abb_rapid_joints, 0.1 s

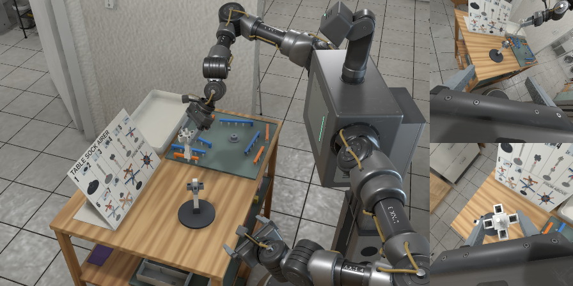R joints 101 40 -116 122 -45 -30 -45, 551 -183 320, 52 28 -81, 47 -88 0, 64. L joints 45 98 -65 133 -21 21 -93, 371 323 390, 34 -79 -52, -77 -55 33, 110. Torso joints 909. Base. Camera 449 1087 1368, 0 -76 -65, -100 1 -1
T_ROB_R: MoveAbsJ [101.0,40.2,-115.7,122.5,-44.9,-30.4,-45.4], vmax, fine, tool0;
T_ROB_R: g_MoveTo 63.8;
T_ROB_L: MoveAbsJ [45.4,97.7,-64.6,133.0,-20.7,21.4,-92.5], vmax, fine, tool0;
T_ROB_L: g_MoveTo 110.0;
Set_torso [909.0];
Set_base [0.0,0.0,0.0];

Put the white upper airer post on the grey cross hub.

T_ROB_R: MoveAbsJ [100.2,34.5,-113.8,121.2,-43.4,-27.5,-49.9], vmax, fine, tool0;
T_ROB_R: g_MoveTo 53.9;
T_ROB_L: MoveAbsJ [45.4,97.7,-64.6,133.1,-20.7,21.4,-92.4], vmax, fine, tool0;
